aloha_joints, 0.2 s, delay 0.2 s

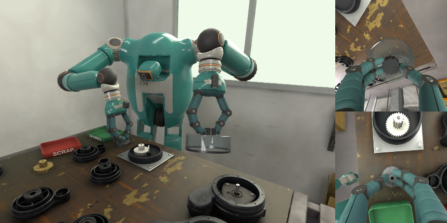R joints 58 38 -52 105 -119 81 -83, 452 -47 29, 16 28 -95, 87 -49 0, 7, tips 0 -12 145, 12 10 146, -12 13 146. L joints 67 47 -36 80 -125 93 143, 619 259 147, 35 2 -94, -30 95 -9, 29, tips 0 24 145, 12 -23 146, -12 -22 146. Torso joints 482. Base. Camera 1113 226 325, -95 -15 -27, -15 99 1
[1.169, 0.813, -0.623, 1.402, -2.178, 1.616, 2.494, 0.23, 0.000, 0.024, 0.145, 0.012, -0.023, 0.146, -0.012, -0.022, 0.146, 1.008, 0.668, -0.903, 1.824, -2.081, 1.421, -1.456, 0.05, 0.000, -0.012, 0.145, 0.012, 0.010, 0.146, -0.012, 0.013, 0.146, 0.482, 0.000, 0.000, 0.000]

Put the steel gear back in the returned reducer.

[1.168, 0.813, -0.623, 1.402, -2.178, 1.616, 2.494, 0.12, 0.000, -0.002, 0.134, 0.012, -0.001, 0.137, -0.012, -0.001, 0.138, 1.067, 0.678, -0.871, 1.849, -2.022, 1.479, -1.425, 0.00, 0.000, -0.006, 0.142, 0.012, 0.005, 0.144, -0.012, 0.009, 0.144, 0.482, 0.000, 0.000, 0.000]
